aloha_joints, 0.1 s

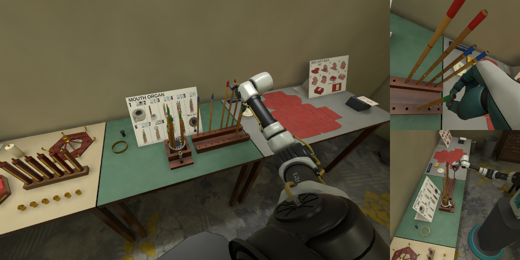R joints 26 49 79 28 -76 28, 496 -614 267, 0 0 -100, 79 -62 0, 0, tips 15 35 124, 16 56 125, 7 44 65, -9 41 57, -21 41 52. Torso joints 456. Base. Head -32 44. Camera 61 -50 762, 61 -38 -70, -53 -85 0
[0.458, 0.864, 1.381, 0.489, -1.329, 0.496, 0.00, 0.015, 0.035, 0.124, 0.016, 0.056, 0.125, 0.007, 0.044, 0.065, -0.009, 0.041, 0.057, -0.021, 0.041, 0.052, 0.456, 0.000, 0.000, 0.000, -0.558, 0.770]

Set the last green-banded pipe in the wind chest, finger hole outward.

[0.437, 0.936, 1.368, 0.718, -1.250, 0.251, 0.00, 0.016, 0.044, 0.121, 0.017, 0.049, 0.122, 0.007, 0.045, 0.063, -0.010, 0.041, 0.058, -0.021, 0.041, 0.052, 0.456, 0.000, 0.000, 0.000, -0.558, 0.769]
